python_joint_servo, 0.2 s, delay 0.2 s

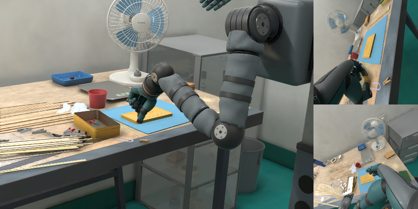R joints 84 47 -38 122 -94 93 -59, 406 -60 428, 6 84 -55, 84 -33 -42, 96, tips 15 -12 123, 21 106 124, 4 106 125, -13 107 122, -28 104 102. L joints -13 17 13 128 33 -71 -45, 392 245 67, 30 24 -92, -77 64 -9, 10, tips 18 -29 106, 18 -65 108, 6 -44 74, -10 -40 66, -21 -39 59. Torso joints 720. Camera -729 1229 584, 69 -66 -30, -67 -74 6
right.servo_j([1.458, 0.827, -0.665, 2.127, -1.634, 1.623, -1.033])
right.gripper.move(0.096)
right.move_thumb(0.015, -0.012, 0.123)
right.move_index(0.021, 0.106, 0.124)
right.move_middle(0.004, 0.106, 0.125)
right.move_ring(-0.013, 0.107, 0.122)
right.move_little(-0.028, 0.104, 0.102)
left.servo_j([-0.224, 0.300, 0.235, 2.227, 0.581, -1.239, -0.788])
left.gripper.move(0.010)
left.move_thumb(0.018, -0.029, 0.106)
left.move_index(0.018, -0.065, 0.108)
left.move_middle(0.006, -0.044, 0.074)
left.move_ring(-0.010, -0.040, 0.066)
left.move_little(-0.021, -0.039, 0.059)
torso.move(0.720)

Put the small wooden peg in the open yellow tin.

left.servo_j([-0.245, 0.286, 0.203, 2.167, 0.562, -1.233, -0.779])
left.move_thumb(0.018, -0.029, 0.107)
left.move_index(0.018, -0.064, 0.108)
